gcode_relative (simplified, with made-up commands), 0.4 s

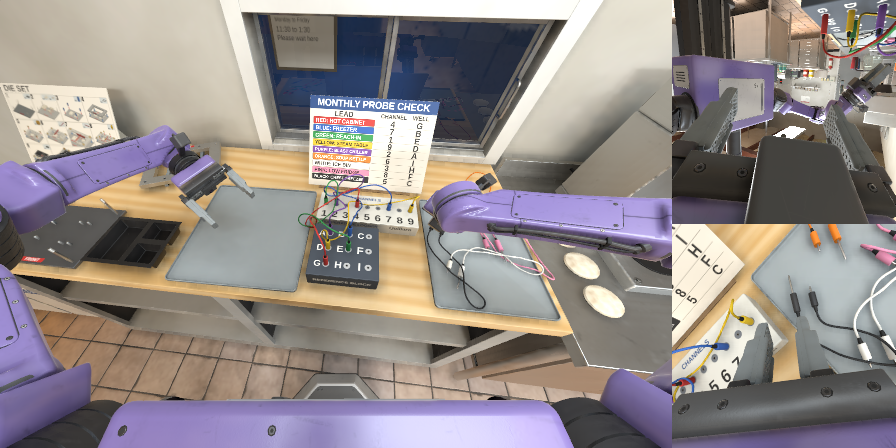R 518 -274 143, 59 -28 -76, -62 -76 -20, 27. L 477 235 217, -56 -74 -37, 76 -64 13, 94. Base. Head 0 52. Camera 126 0 596, 62 0 -78, 0 -100 0

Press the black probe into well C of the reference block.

T1 G91 G1 X1.4 Y-1.0 Z-4.9 A-8.6 B1.9 C4.8 S26.8
